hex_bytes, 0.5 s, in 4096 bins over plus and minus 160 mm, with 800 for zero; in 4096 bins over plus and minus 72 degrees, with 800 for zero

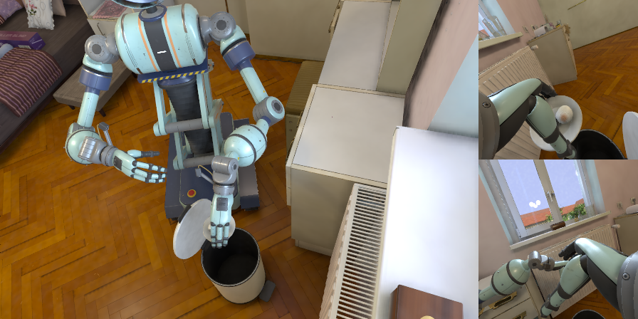R -355 749 561, 83 50 24, 43 -30 -85, 96, tips 15 -12 123, 21 106 124, 4 106 125, -13 107 122. L -203 931 411, -21 97 -11, -1 11 99, 96, tips 15 14 121, 21 -104 124, 4 -104 125, -12 -101 121. Camera 1600, -11 80 59, 99 14 0

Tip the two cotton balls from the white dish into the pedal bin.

80080080080080080000080080080080080080080080080080080080073485EDD48766F09AD131800800800800800800800800800800800800
